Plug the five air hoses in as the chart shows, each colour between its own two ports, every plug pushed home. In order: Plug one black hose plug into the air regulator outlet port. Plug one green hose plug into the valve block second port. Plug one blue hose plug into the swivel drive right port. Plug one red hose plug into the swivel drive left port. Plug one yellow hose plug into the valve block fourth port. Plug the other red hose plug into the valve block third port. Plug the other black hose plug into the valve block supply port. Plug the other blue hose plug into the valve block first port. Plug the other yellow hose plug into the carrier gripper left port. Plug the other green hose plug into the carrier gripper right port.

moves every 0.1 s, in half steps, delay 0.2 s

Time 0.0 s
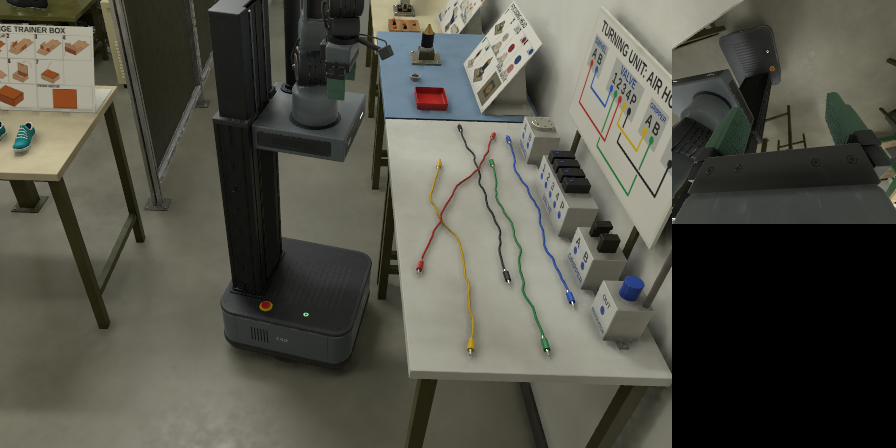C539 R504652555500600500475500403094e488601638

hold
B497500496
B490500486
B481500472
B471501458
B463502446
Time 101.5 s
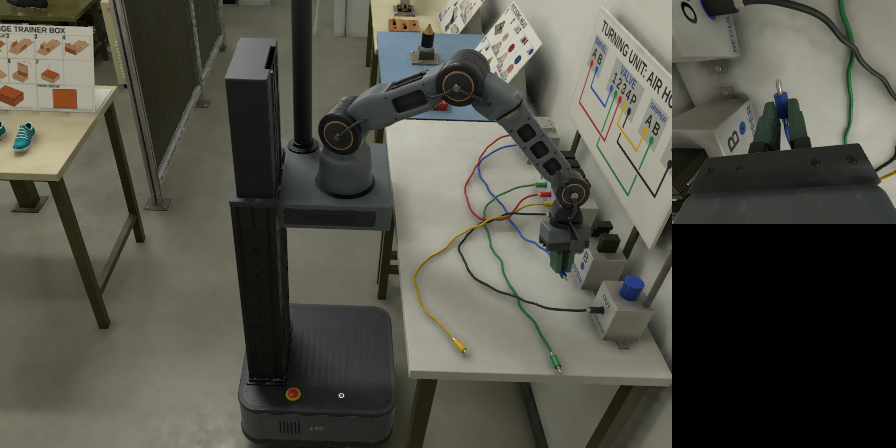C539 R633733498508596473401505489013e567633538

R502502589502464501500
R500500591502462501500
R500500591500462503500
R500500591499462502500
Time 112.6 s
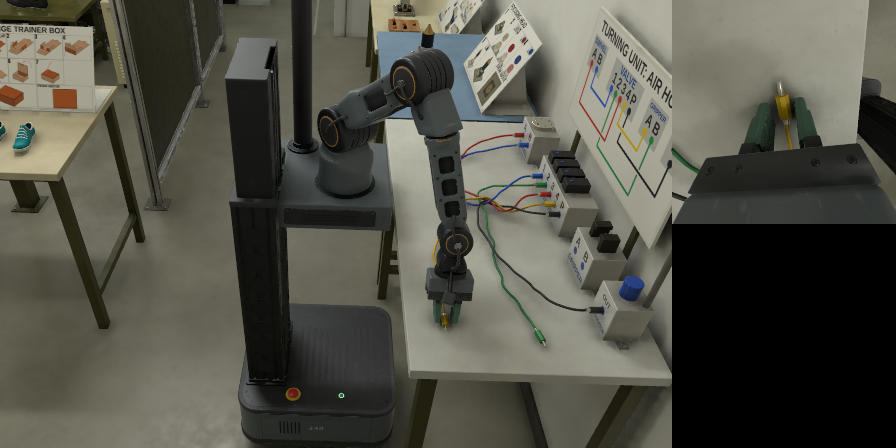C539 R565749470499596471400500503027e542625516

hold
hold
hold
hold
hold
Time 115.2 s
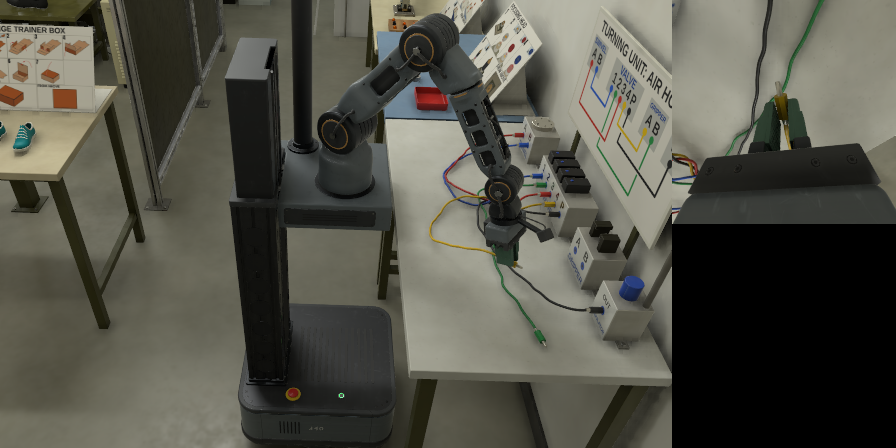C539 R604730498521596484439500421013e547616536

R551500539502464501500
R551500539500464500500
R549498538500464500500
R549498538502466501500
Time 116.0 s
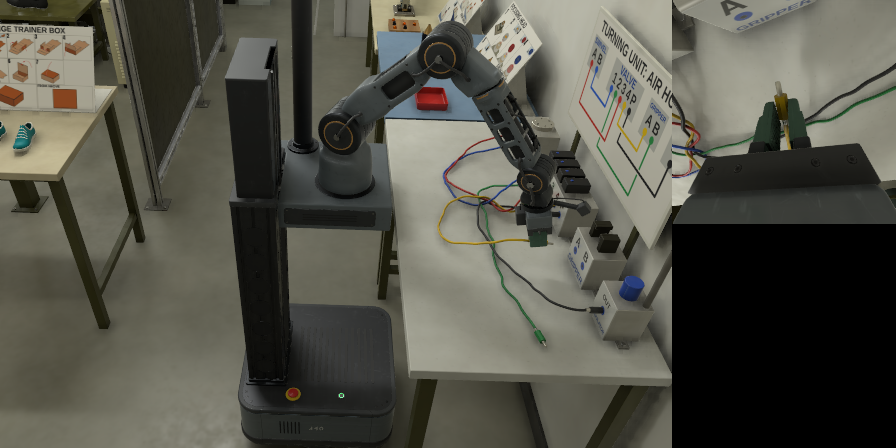C539 R626730516524597498490500401013e557621541

R553540505
R538520501
R520504498
R507502498
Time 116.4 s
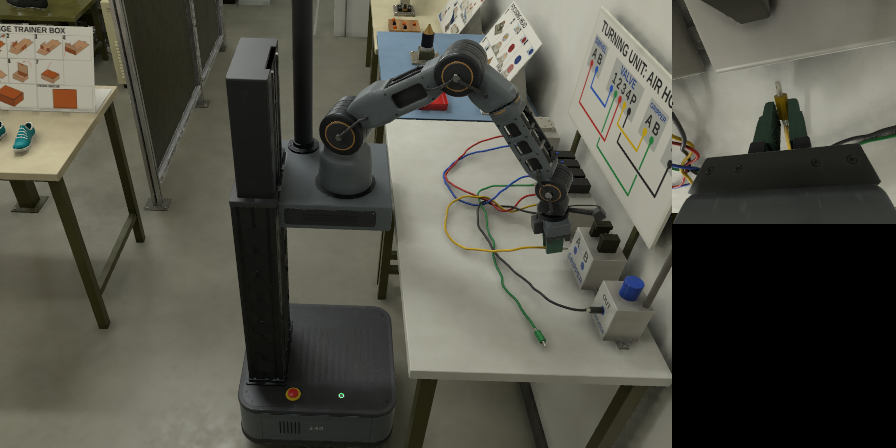C539 R638738519524597500499500400013e566631540

hold
hold
R506498499
R511498499
R511500499
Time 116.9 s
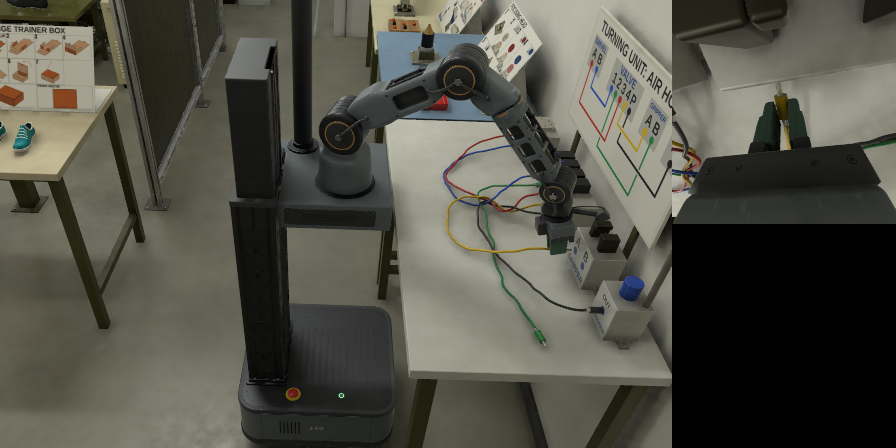C539 R640739518525597500499500400013e568633540

R511500499
R513500500
R513500500
R516500500
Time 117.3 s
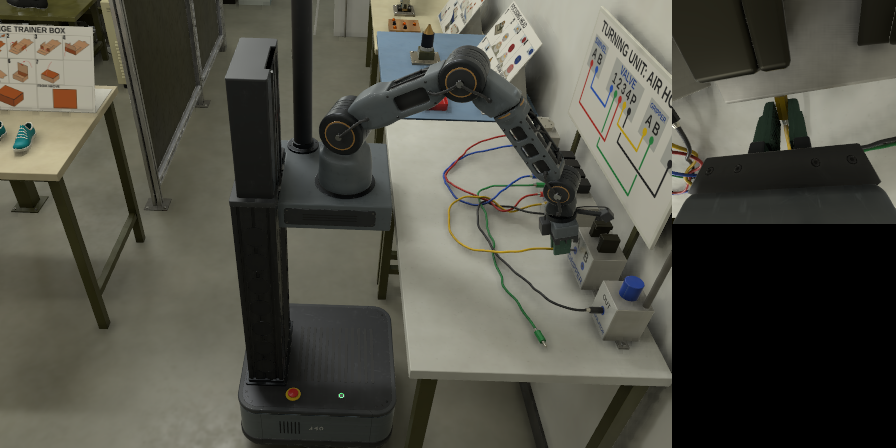C539 R642739518525597500498500400013e569634540

R518500500
R518500500
R518500500
R523500501
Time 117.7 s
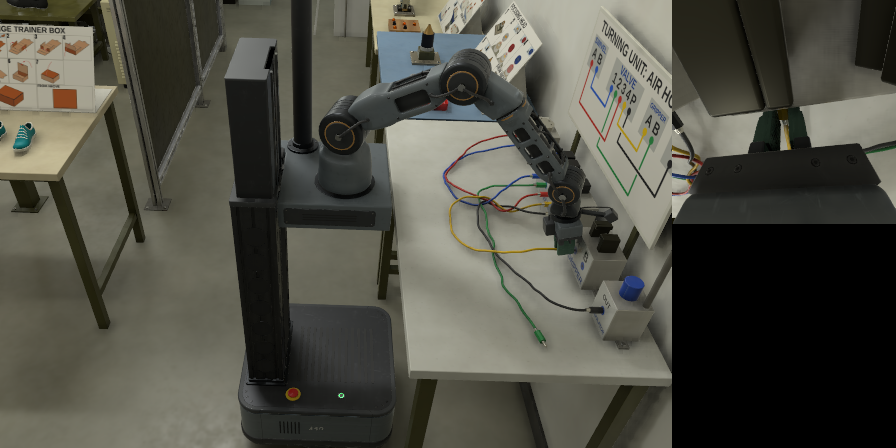C539 R644739518524597500498500400013e570636540

R526498500500500497500
R523498501
hold
hold
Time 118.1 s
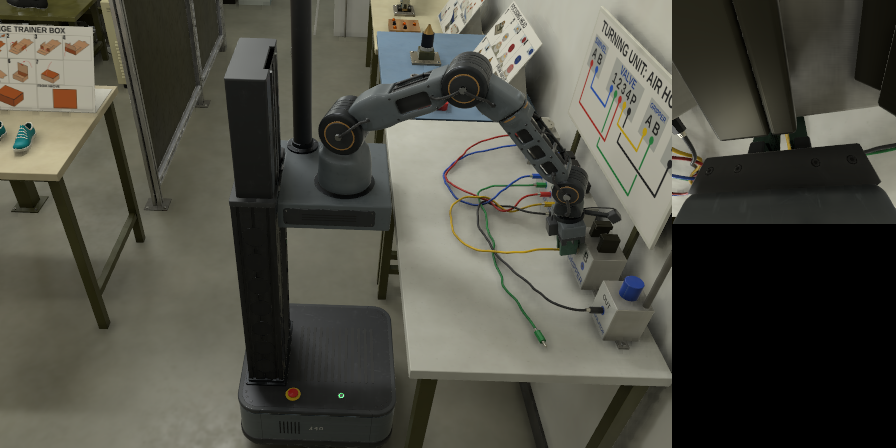C539 R646739518522598500498501400014e571638540

R507498501
R499498502
R497498500
hold
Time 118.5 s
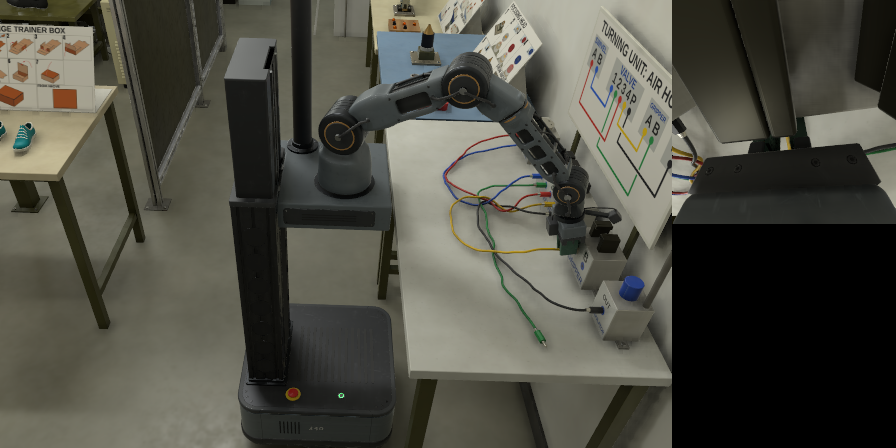C539 R646739518523597500498501400013e571637540

hold
R500500500500500500500
hold
hold
hold
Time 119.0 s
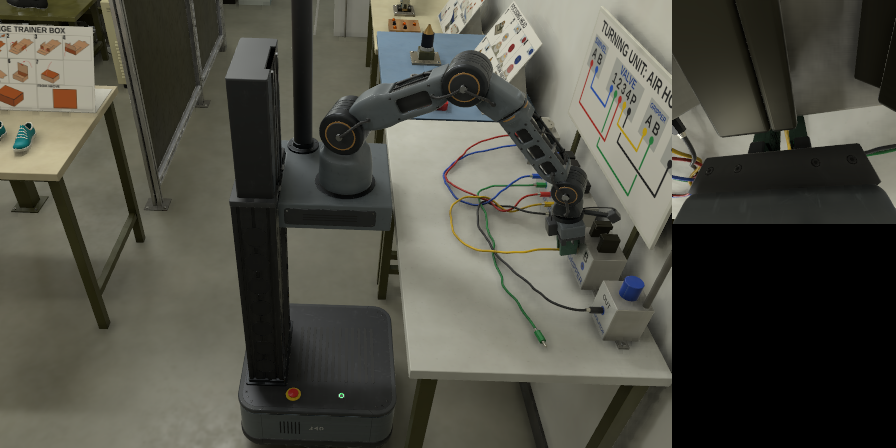C539 R646739518524597500498500400013e571637540

R499500502500500500514
hold
hold
hold
hold
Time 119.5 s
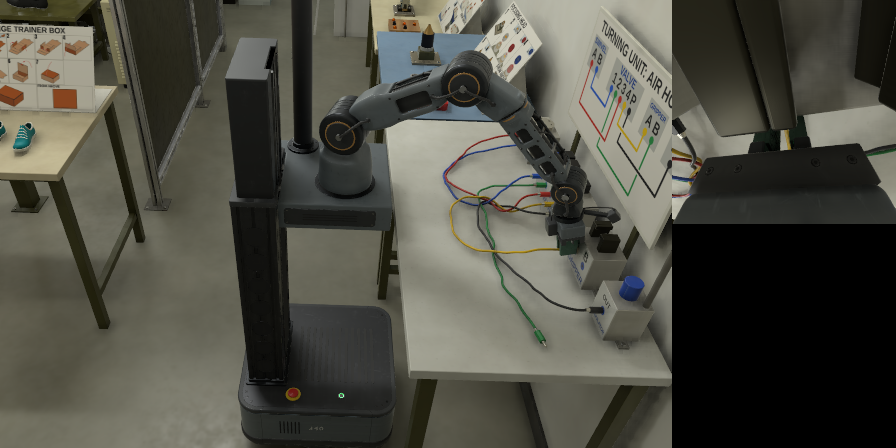C539 R646739518524597500498500400013e571637540

hold
R498492499
R493474499
R487458494500502500500
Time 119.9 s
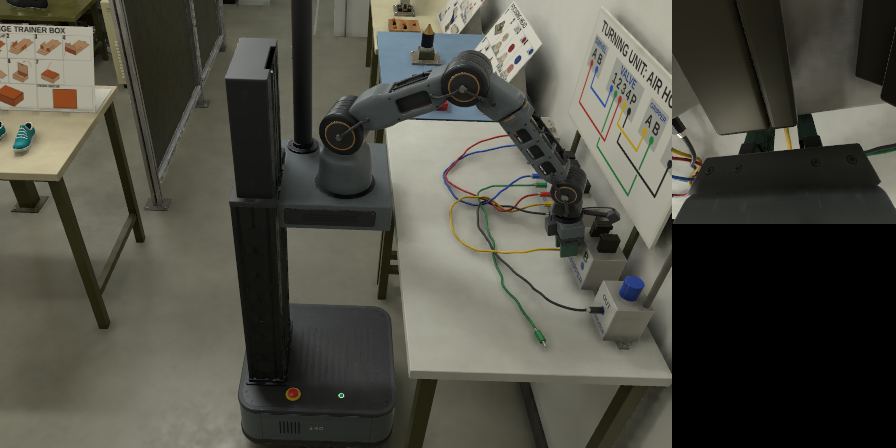C539 R645739518524597500498500400027e571637540

R480448483500510500500
R476454470500520500500
R472476456500530500500
R472494449500534500500
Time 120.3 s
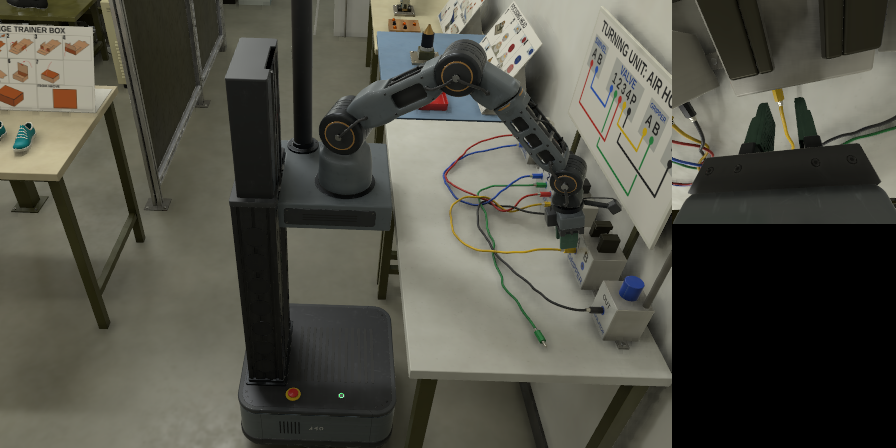C539 R642729515524597499493500400027e567631541

R474500447500534500500
R474500447500536500500
R471500447500536500500
R471500447500536500500
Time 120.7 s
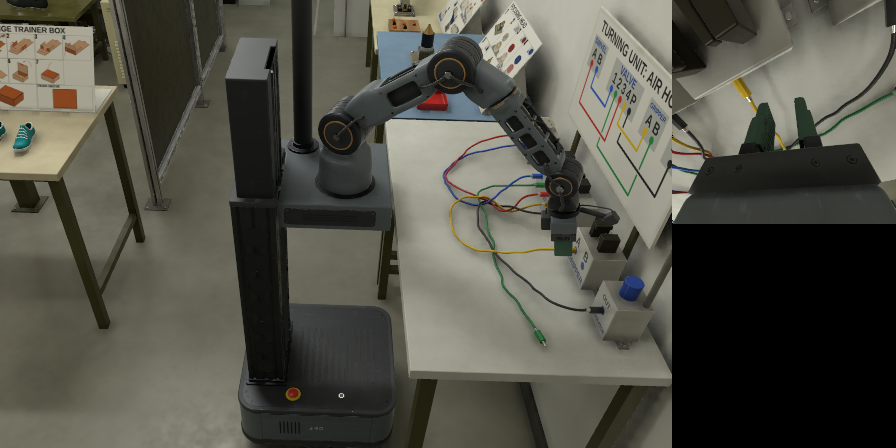C539 R636727504523597493468501405027e563628537

R472500446499536502500
R474500447499534502500
R472500449500534500500
R471500447500536500500
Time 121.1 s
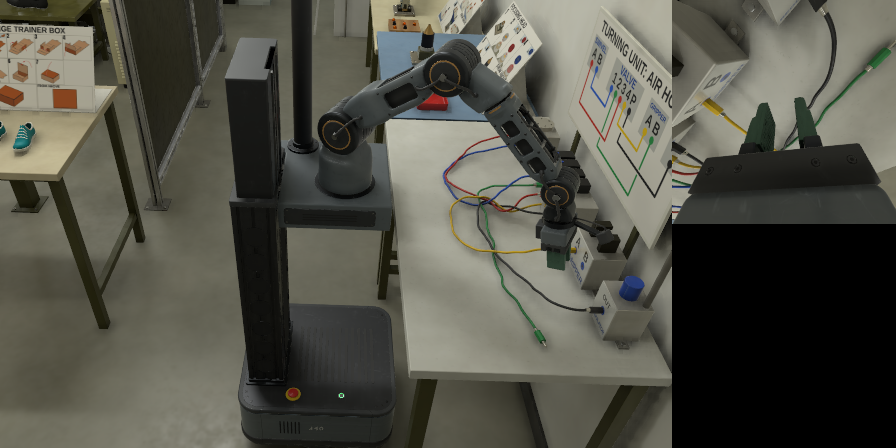C539 R630727492520597486443500418027e561628533

R472500446500536500500
R472500446500536500500
R471500447500534500500
R472500449499534502500
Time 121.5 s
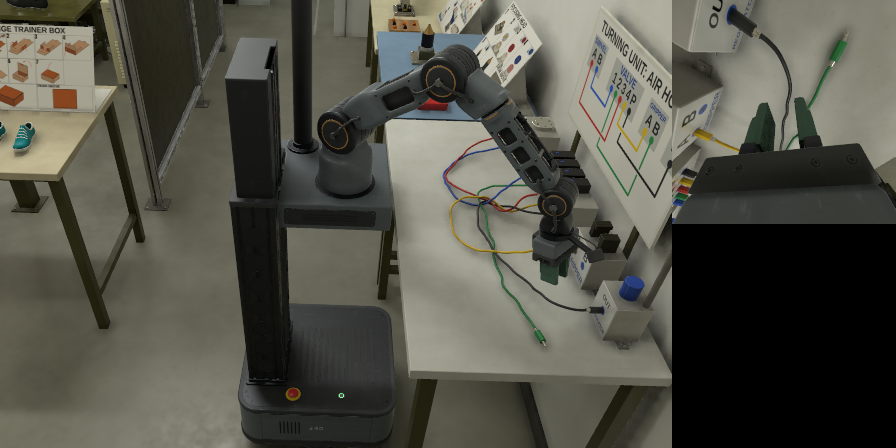C539 R624727482516597482425501434027e559629529

R472502449499536502500
R474508453500536500500
R476524463500532500500
R484538472500528500500
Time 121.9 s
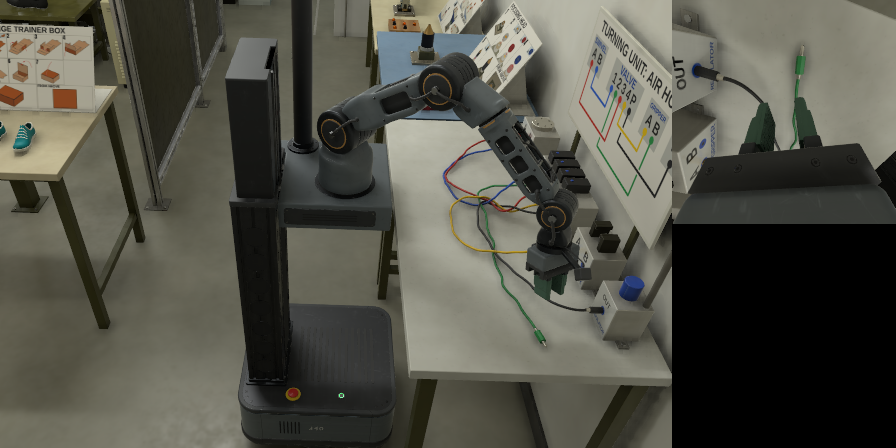C539 R618728469510597478408500460027e557631524

R493540486500520500500
R497532495498512499500
R498516499
R500504500
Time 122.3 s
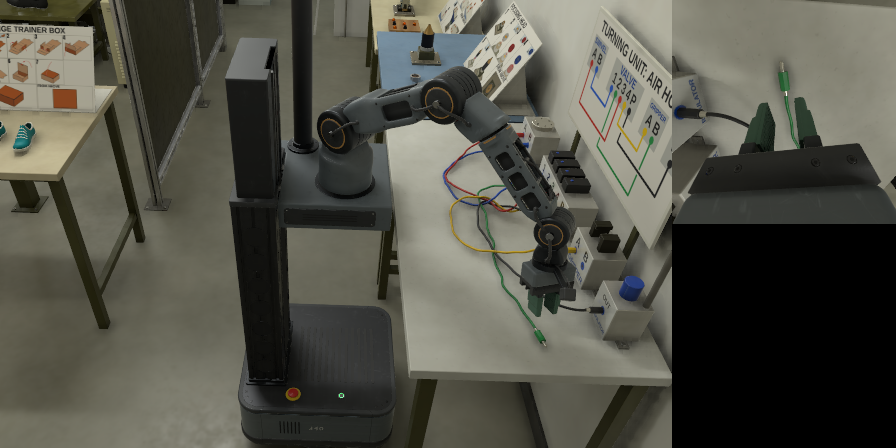C539 R615736464505597477402500478027e559636520

hold
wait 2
R501514493
R503528487
R503542484
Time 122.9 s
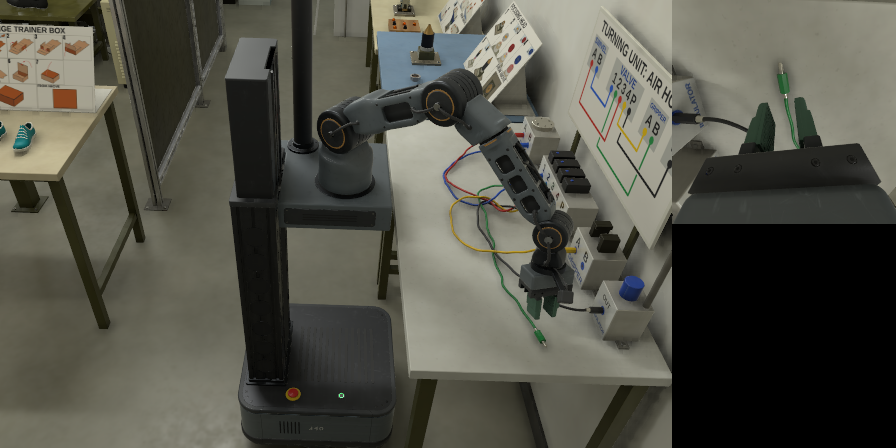C539 R615737464506597477402501479027e559637519

R501546486
R502540491499500502500
R503530497
R500518500500500500500
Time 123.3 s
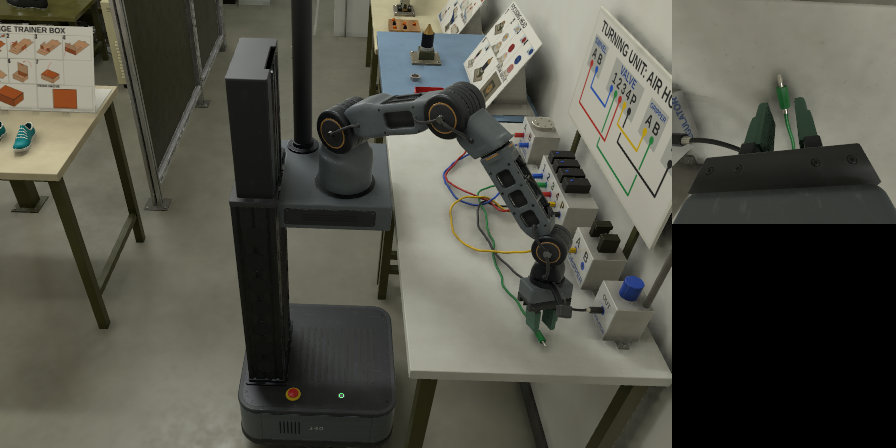C539 R615745460505597477402500479027e562644516

hold
hold
R502498501500500500472
hold
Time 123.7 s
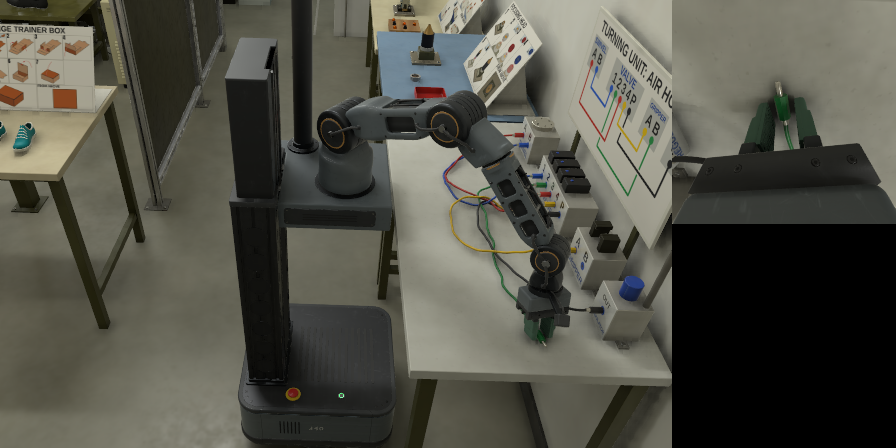C539 R615750460505597477402500479027e563647515

hold
hold
hold
hold
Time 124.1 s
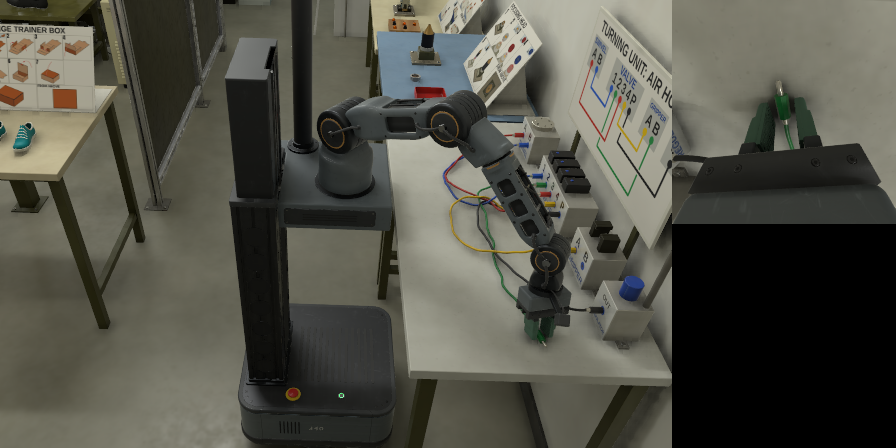C539 R615750460505597477402500479027e563647515

hold
hold
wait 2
R500480500
R500456500
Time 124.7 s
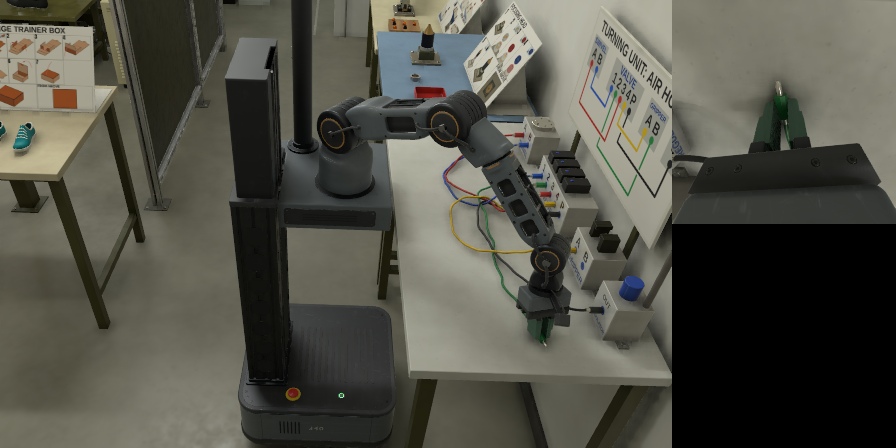C539 R615750460505597477402500479013e563647515

R501432506500496500500
R505418512500490500500
R509432523500478500500
R512460536502468501500
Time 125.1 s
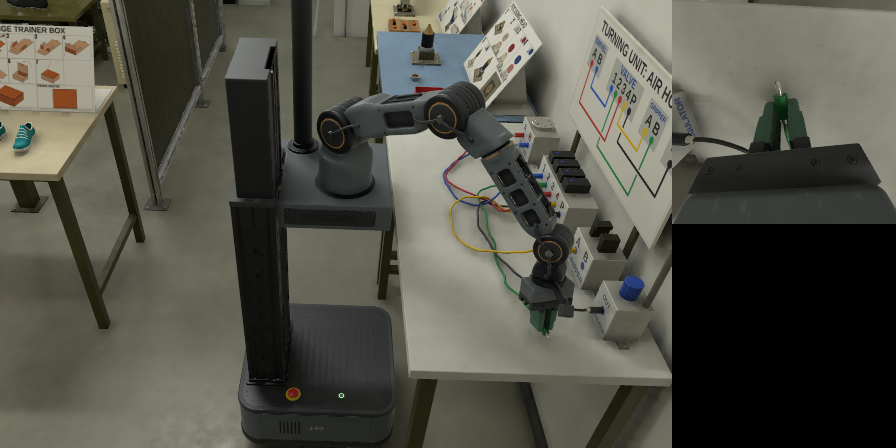C539 R615741461505597476402500478013e561641517

R514482540502466501500
R514494540500464500500
R514500540500464500500
R514500540500464500500
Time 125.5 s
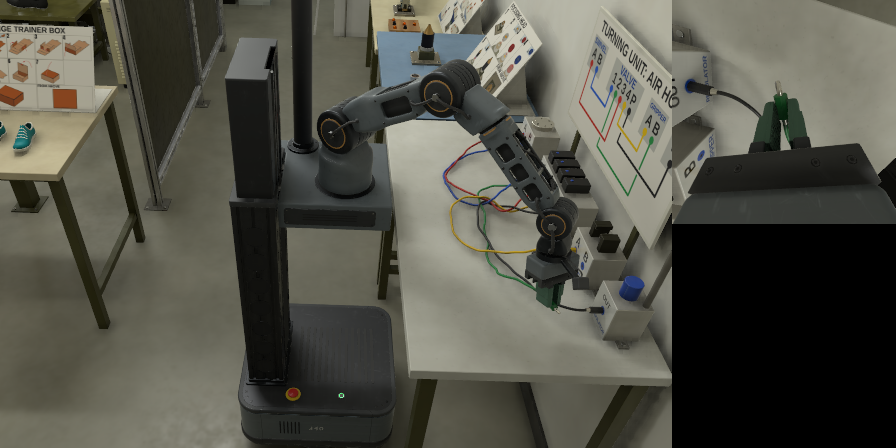C539 R618730466509597478408500461013e558633522

R514500543500464500500
R514500543500464500500
R513498541500464500500
R513500541503464500500
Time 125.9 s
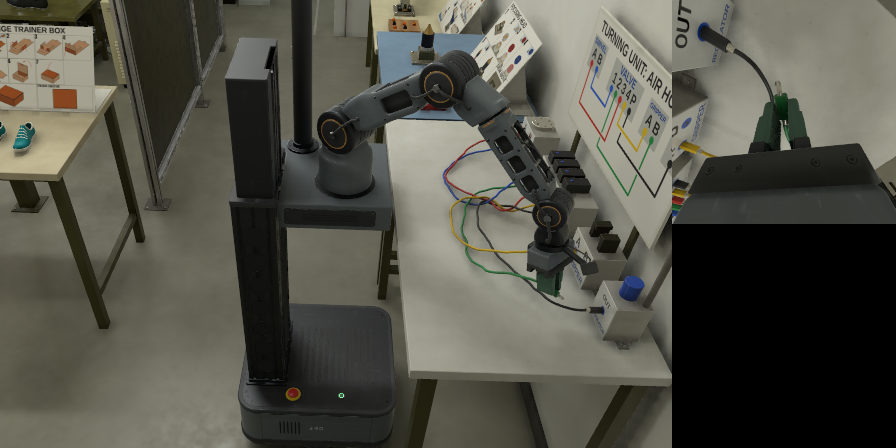C539 R621730477516597482425500434013e558630526

R513500541503464500500
R514500540500466500500
R513500541500464500500
R513500541500464500500
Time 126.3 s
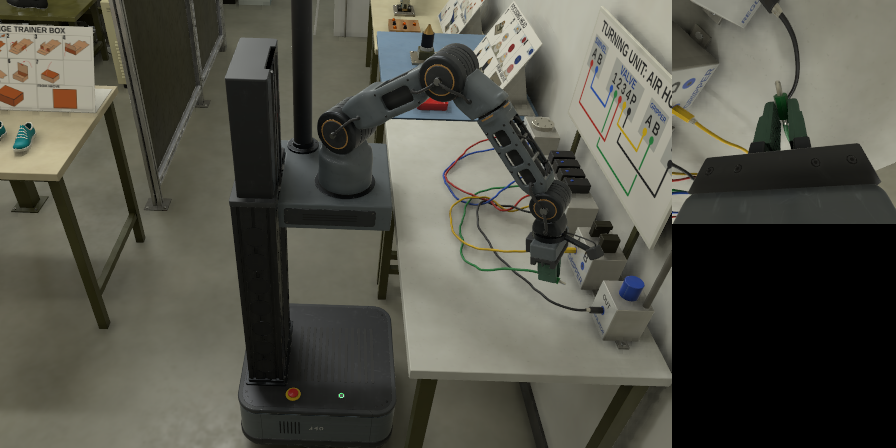C539 R624730486520597487446500416013e558628529

R513498541500464500500
R514500543500464500500
R513500541500464500500
R517504540503466500500
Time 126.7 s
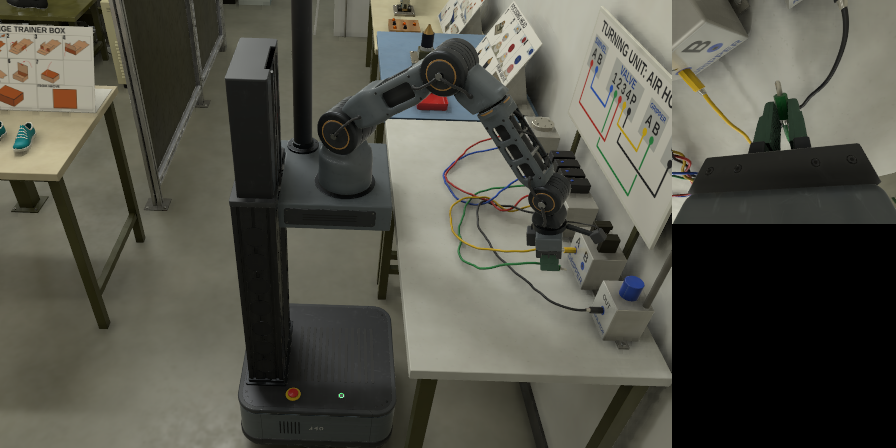C539 R626730495523597493471500404013e559627532

R531528528503474500500
R546550517500484500500
R546544507
R538522501
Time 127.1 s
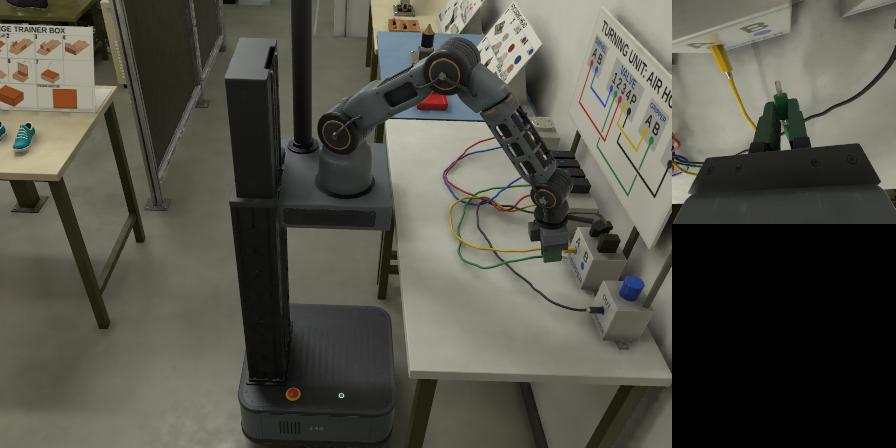C539 R631732503524597499495501400013e562629534

R521506499
hold
hold
hold
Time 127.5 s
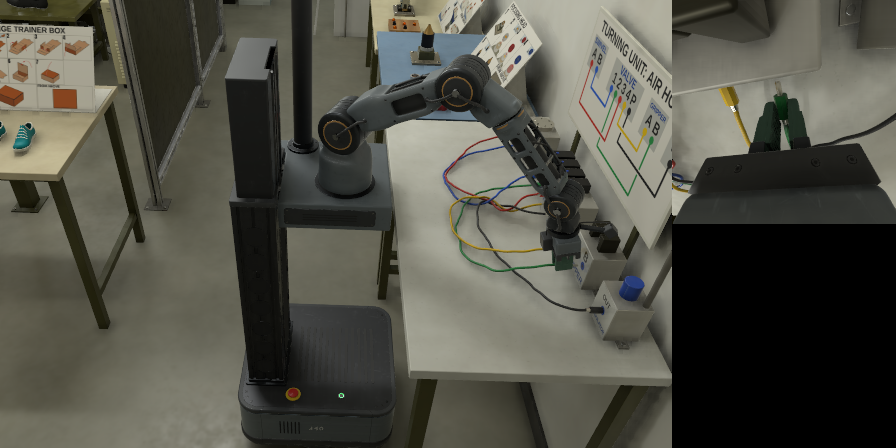C539 R639739504524597500498500400013e568636533

R506500499
R513500497
R514500499
R513500500
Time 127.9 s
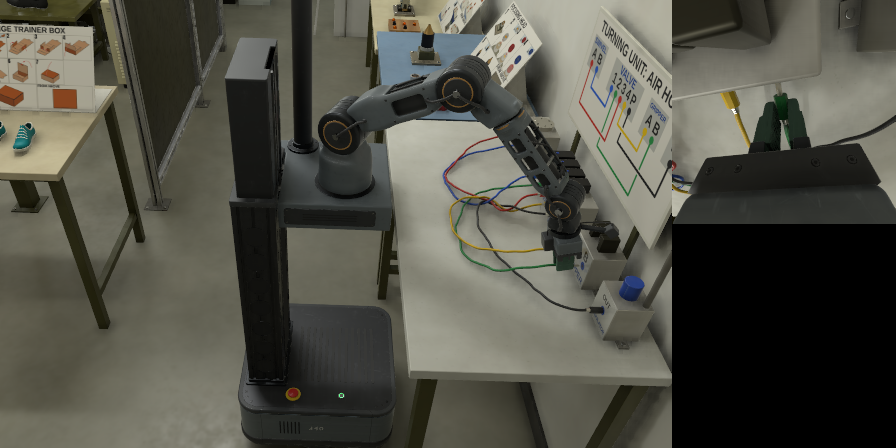C539 R640739504524597500498500400013e568636533

R513500500
R514500499
R514498499
R517498498
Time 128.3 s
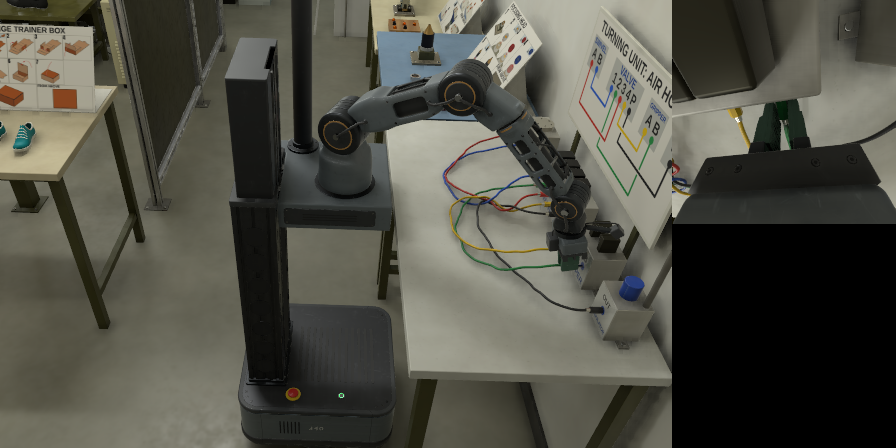C539 R642739504524597500498501400013e569638533

R517500498
R520500498
R523500498
R526500500
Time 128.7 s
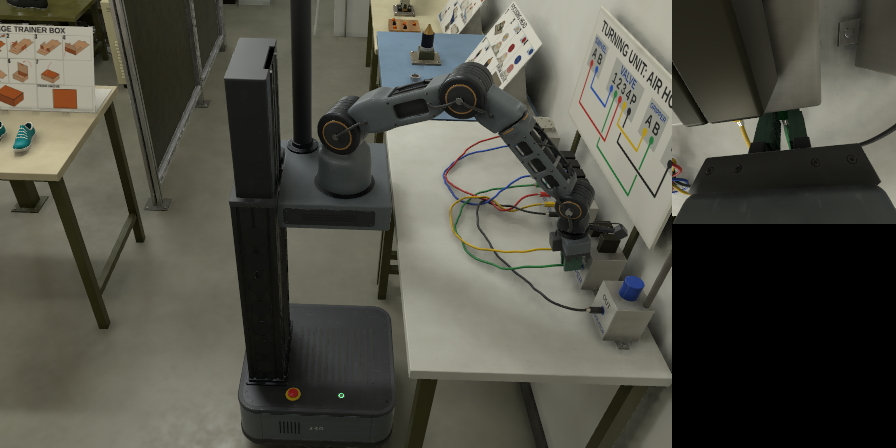C539 R644739504523597500498501400013e570640533

R521500499
hold
R518500500498498496500
hold
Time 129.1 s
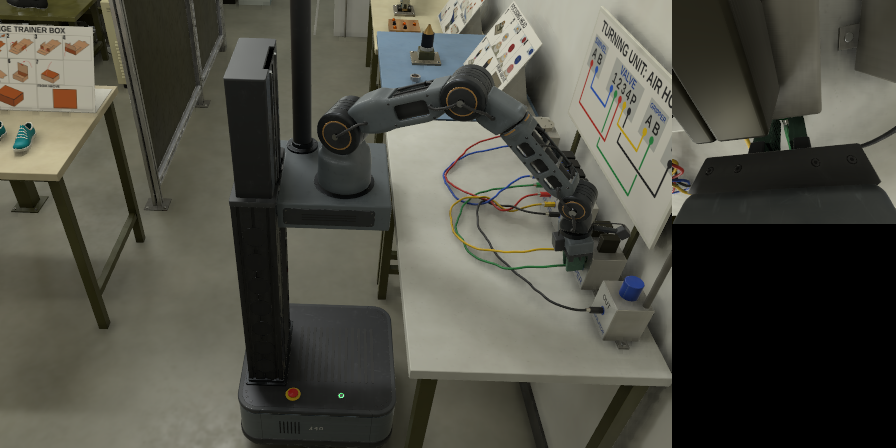C539 R645739504522598500498501400013e571642533

hold
R507500501499500494500
R499500502
R496498502
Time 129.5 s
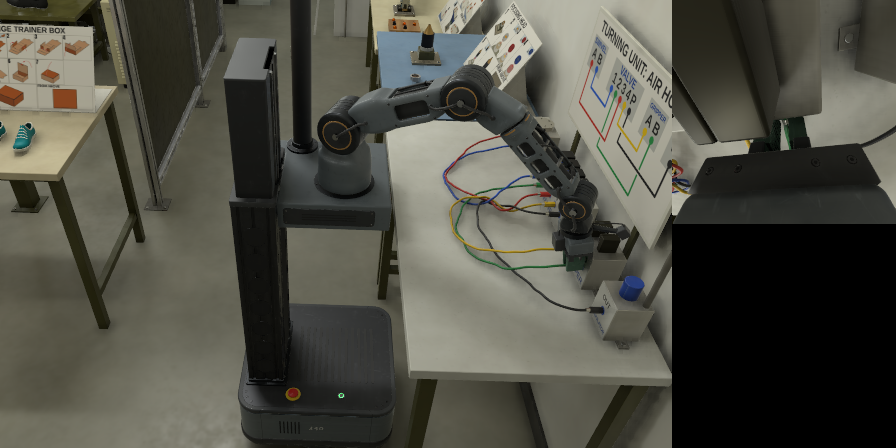C539 R645739504522598500498500400013e571642533

R497498500
hold
hold
R497498500500500500515
hold
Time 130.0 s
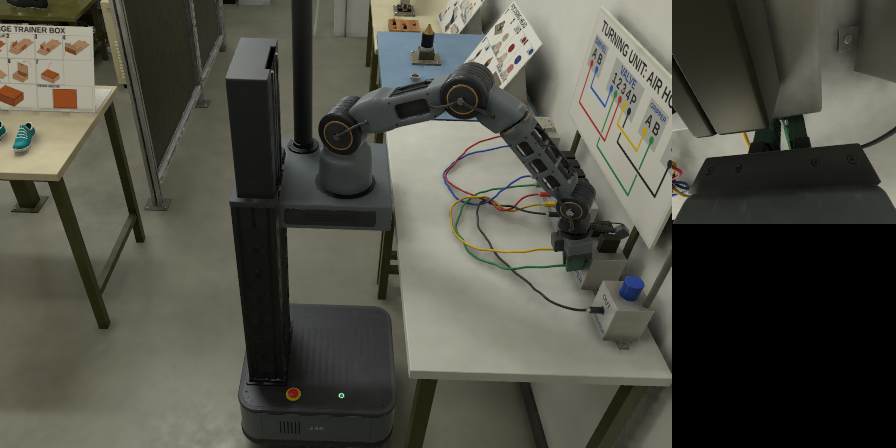C539 R645739504524597500498500400013e570640533

hold
hold
R500500500
hold
R497492500
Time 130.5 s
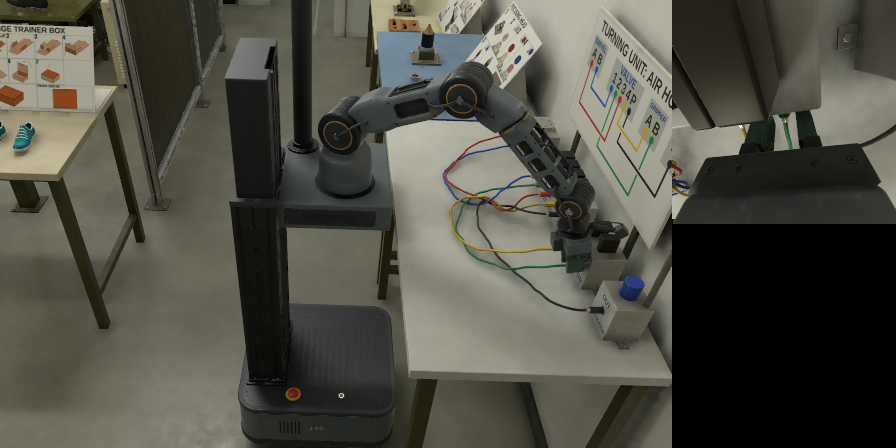C539 R645739504524597500498500400028e570640533

R494474501
R487456500
R479438501
R462432502500500500540
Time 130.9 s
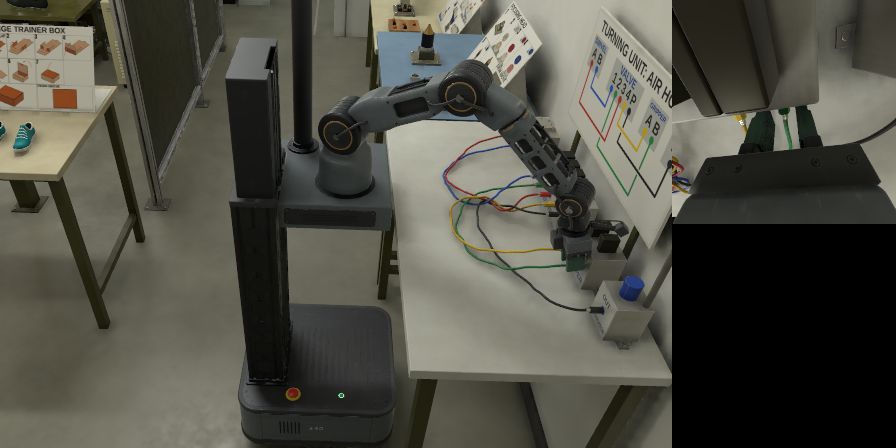C539 R644736504524597500498500400028e569638534

R442436501500500500540
R429440501500500500540
R423444502502500501540
R422448503502500501540
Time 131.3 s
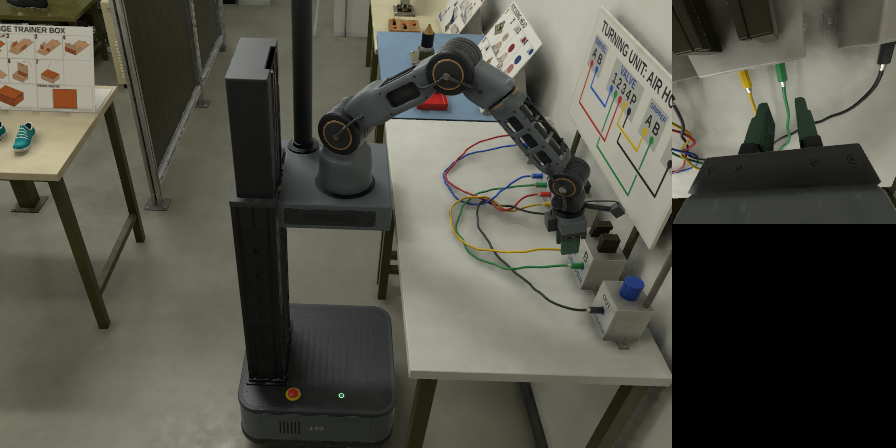C539 R636722504525597500498500400029e560626536

R427452504500500500540
R439460502499500502538
R456472500
R474484500
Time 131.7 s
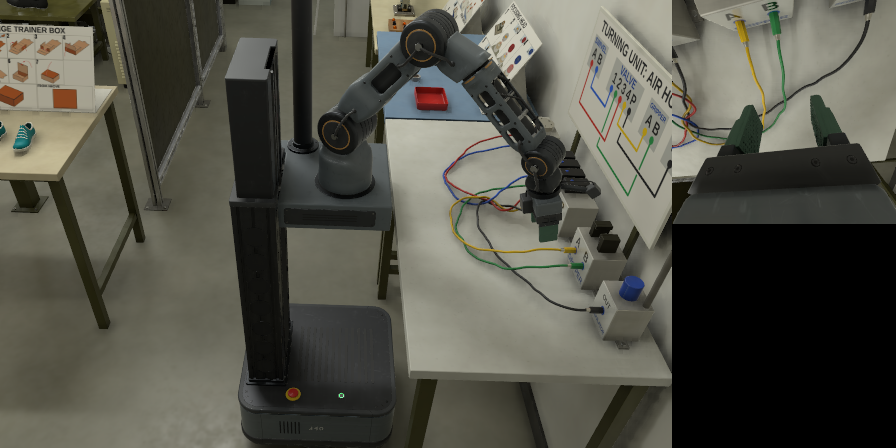C539 R619710504525597500498500400065e546614540

hold
hold
hold
hold
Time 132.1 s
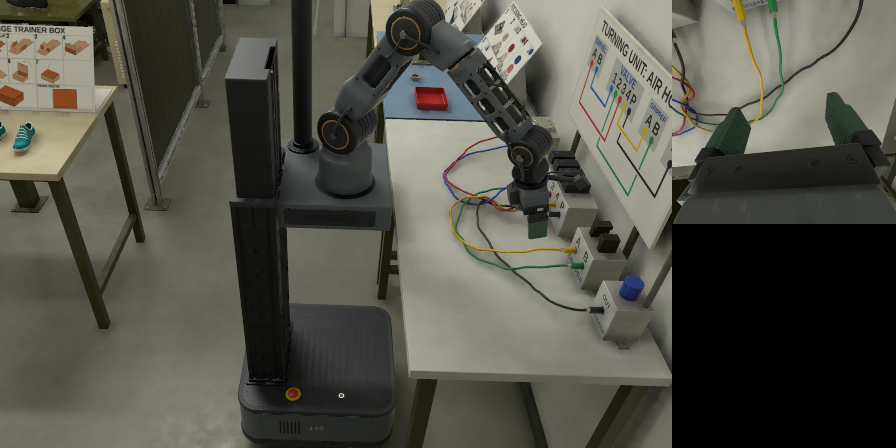C539 R613706504524597499498500400094e540610542

hold
hold
hold
hold
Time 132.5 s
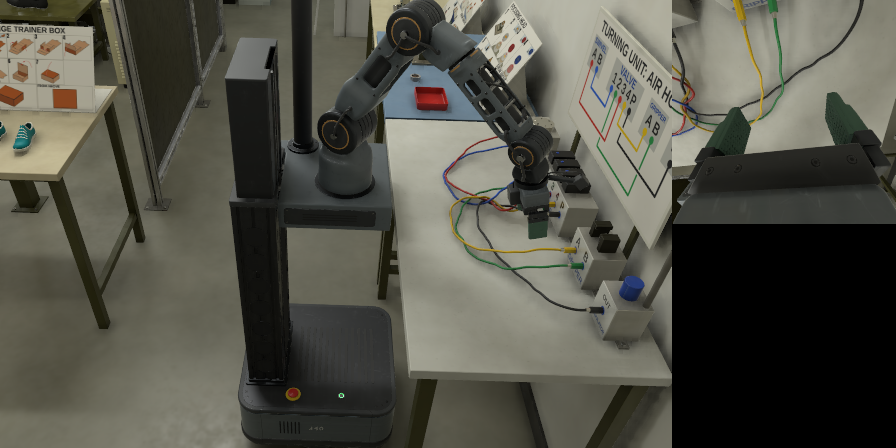C539 R613706504524597499498500400094e541610542

hold
hold
hold
hold
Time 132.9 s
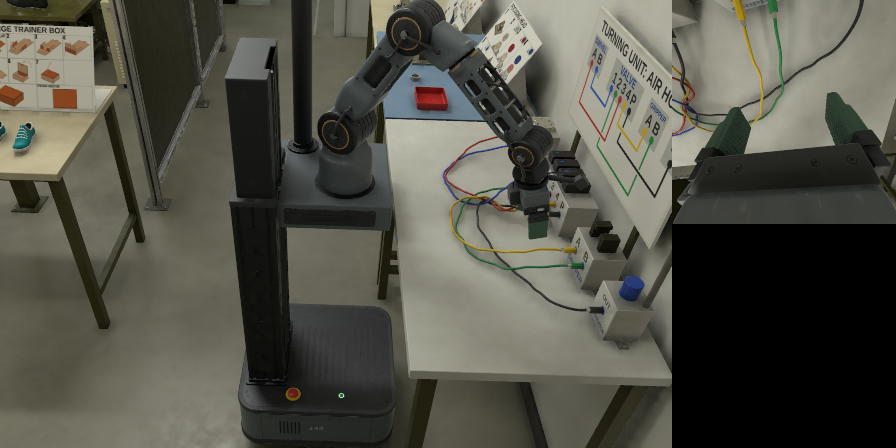C539 R613706504524597499498500400094e541610542

done
